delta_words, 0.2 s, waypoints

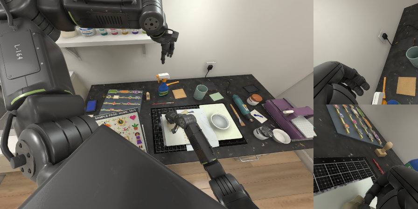R 82 654 324, -5 100 7, -58 -9 81, 0, tips 14 35 90, 16 46 91, 6 38 52, -8 36 47, -18 35 43. L 45 262 443, 0 100 0, -52 0 -85, 49, tips 13 -9 105, 18 -71 106, 3 -70 105, -10 -71 102, -23 -73 92. Base. Head 31 54. Camera 694, 0 81 58, 100 0 0

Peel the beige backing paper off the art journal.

R left 25 up 9 away 8 tipaway 1 cw 2 tipleft 1t501504497i501494497m500500500r500499501l500500500 L right 0 open 1t500501500i500500500m500500500r500500500l500500500 B500500500 E500500
